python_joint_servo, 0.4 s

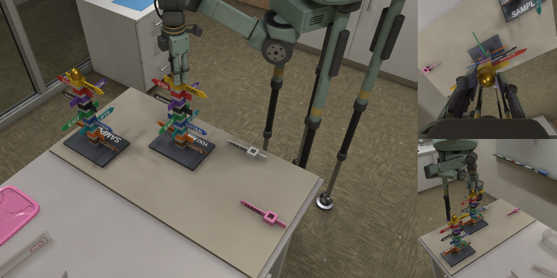R joints 44 112 -62 98 118 -112 62, 649 80 1093, 0 0 -100, 6 -100 0, 41. Torso joints 619. Base. Camera 969 994 1802, -29 -63 -72, -91 42 0
arm.servo_j([0.767, 1.953, -1.080, 1.715, 2.054, -1.955, 1.085])
arm.gripper.move(0.041)
torso.move(0.619)
base.move(0.000, 0.000, 0.000)

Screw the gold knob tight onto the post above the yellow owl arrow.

arm.servo_j([0.763, 1.951, -1.081, 1.708, 2.057, -1.961, 0.095])
